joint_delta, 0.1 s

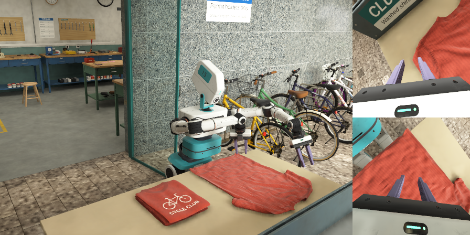R joints 109 18 -91 99 -63 77 -49, 376 48 931, -10 29 -95, 78 62 11, 48. L joints 110 29 -113 58 -83 63 2, 721 264 923, 49 0 -87, -39 -89 -22, 48. Torso joints 238. Base. Camera 1612 -1411 1741, -77 57 -30, 59 81 2

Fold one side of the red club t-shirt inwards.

R478437508464534487470500 L496510497510495484568500 B500500500
